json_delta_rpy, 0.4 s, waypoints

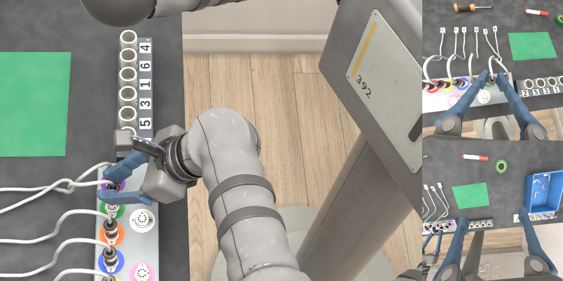R 461 -525 321, 0 0 -100, -38 -93 0, 124. L 466 -130 120, 51 -37 -78, -62 -79 -3, 19. Camera 591 301 1097, -27 -39 -88, -89 46 6

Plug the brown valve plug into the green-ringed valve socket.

{"right": {"position": {"x": 0.1, "y": 0.1, "z": 0.0}}, "left": {"position": {"x": 5.3, "y": 0.4, "z": -12.0}, "rotation": {"roll": 0.0, "pitch": 0.0, "yaw": 0.5}, "grip": 0.00}}
